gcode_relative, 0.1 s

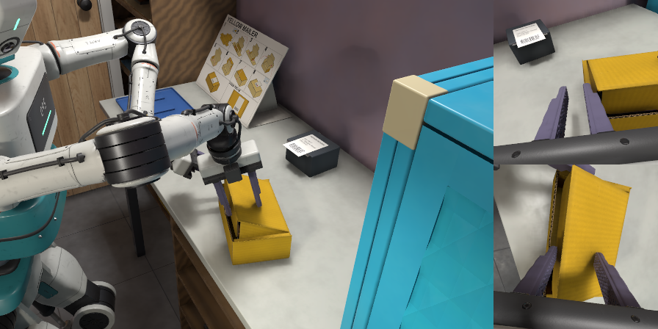R 539 -45 105, 25 13 -96, 97 -1 25, 61. L 537 105 88, 85 1 -52, 2 -100 1, 26. Base. Camera 372 -852 780, 17 81 -56, 98 -19 2

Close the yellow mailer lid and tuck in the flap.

T1 G91 G1 X-0.9 Y-0.2 Z-2.6 A-0.2 B3.3 C-0.2 S60.2
T2 G91 G1 X1.1 Y1.0 Z11.2 A0.6 B0.1 C0.0 S25.7
